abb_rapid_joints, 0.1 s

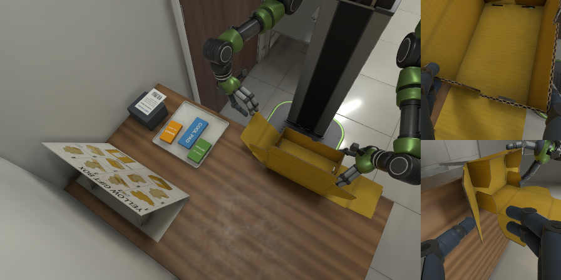R joints 11 -7 104 15 -93 -90, 447 -144 159, 18 80 -57, 5 57 82, 40, tips 0 -29 146, 12 28 147, -12 28 147. L joints 19 2 76 30 -113 -22, 446 193 59, 32 -60 -73, -95 -23 -22, 126, tips 0 75 145, 12 -74 146, -12 -74 146. Torso joints 835. Base. Camera 930 103 979, -34 -32 -88, -55 83 -9
T_ROB_R: MoveAbsJ [10.8,-7.2,104.1,15.5,-93.0,-89.8], vmax, fine, tool0;
T_ROB_R: g_MoveTo 39.6;
T_ROB_R: Set_thumb [0.0,-28.8,145.7];
T_ROB_R: Set_index [11.5,27.8,146.8];
T_ROB_R: Set_middle [-11.5,27.9,146.8];
T_ROB_L: MoveAbsJ [18.8,2.4,76.0,29.8,-112.9,-21.8], vmax, fine, tool0;
T_ROB_L: g_MoveTo 126.1;
T_ROB_L: Set_thumb [0.0,75.0,145.2];
T_ROB_L: Set_index [11.5,-73.9,146.3];
T_ROB_L: Set_middle [-11.5,-73.9,146.2];
Set_torso [835.4];
Set_base [0.0,0.0,0.0];

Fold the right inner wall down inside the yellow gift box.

T_ROB_R: MoveAbsJ [19.8,-8.3,95.4,22.1,-83.5,-98.0], vmax, fine, tool0;
T_ROB_R: Set_thumb [0.0,-28.6,145.5];
T_ROB_R: Set_middle [-11.5,27.8,146.7];
T_ROB_L: MoveAbsJ [18.5,3.3,74.3,29.7,-113.2,-21.5], vmax, fine, tool0;
T_ROB_L: g_MoveTo 117.2;
T_ROB_L: Set_thumb [0.0,74.6,145.4];
T_ROB_L: Set_index [11.5,-69.6,148.1];
T_ROB_L: Set_middle [-11.5,-70.3,147.6];
Set_base [0.1,0.0,0.0];
